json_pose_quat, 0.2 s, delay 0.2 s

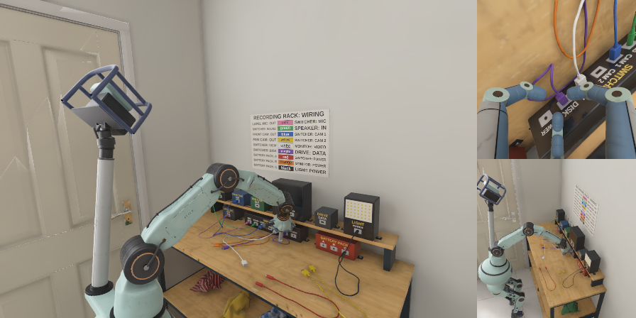R 658 -65 46, 38 35 -85, 77 39 51, 40, tips 0 -25 133, 22 13 133, -27 18 133. Base. Camera -327 -722 628, 72 68 -15, 68 -73 -5
{"arm": {"position": [0.658, -0.065, 0.046], "rotation": [0.079, 0.487, 0.831, 0.258], "gripper": 0.040, "thumb": [0.000, -0.025, 0.133], "index": [0.022, 0.013, 0.133], "middle": [-0.027, 0.018, 0.133]}, "base": [0.000, 0.000, 0.000]}

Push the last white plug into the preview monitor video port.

{"arm": {"position": [0.622, -0.064, 0.114], "rotation": [0.077, 0.485, 0.833, 0.257], "gripper": 0.034, "middle": [-0.022, 0.013, 0.133]}}
